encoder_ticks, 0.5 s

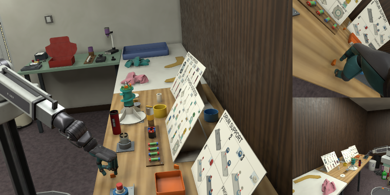R joints 15 69 79 22 -35 -46, 665 -113 796, 3 -12 -99, 97 26 0, 16, tips 15 23 122, 15 71 123, 6 37 87, -9 32 78, -18 32 71. Torso joints 696. Base. Camera 1253 -1065 1555, -35 86 -37, 94 33 -10
2216,2835,79,2298,1645,1520,16,15,23,122,15,71,123,6,37,87,-9,32,78,-18,32,71,696,0,0,2048

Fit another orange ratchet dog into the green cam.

2213,2834,78,2293,1647,1525,15,15,23,122,15,71,123,6,36,86,-9,31,78,-18,32,71,696,0,0,2048
